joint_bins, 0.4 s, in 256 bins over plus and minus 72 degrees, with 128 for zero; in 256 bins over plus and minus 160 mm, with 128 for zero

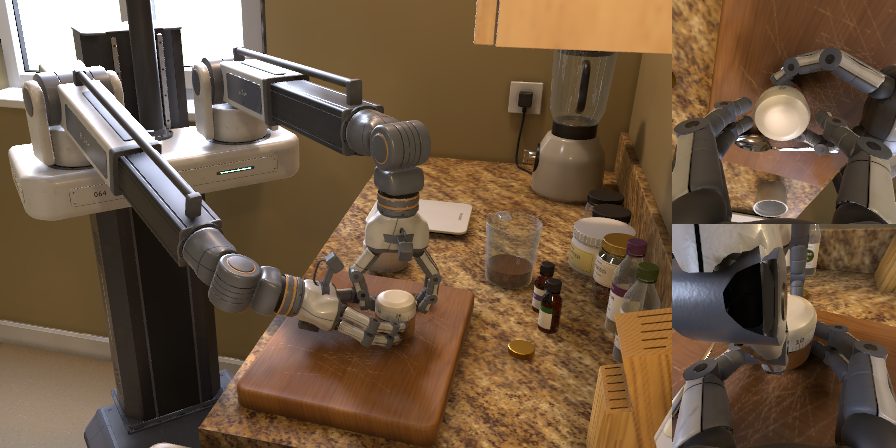R joints -9 75 208 76 -58 -6, 730 137 53, 32 88 -34, 94 -34 1, 55, tips 0 -36 145, 12 37 146, -12 36 146. L joints -2 93 263 0 -93 65, 733 144 86, 0 0 -100, -46 -89 0, 70, tips 0 44 145, 12 -43 147, -12 -43 146. Torso joints 704. Camera 1478 -377 606, -80 45 -40, 49 87 0

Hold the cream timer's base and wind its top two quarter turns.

128 128 128 128 128 128 80 128 128 128 128 128 128 128 128 128 128 128 129 128 128 195 142 128 128 128 128 128 128 128 128 128 128
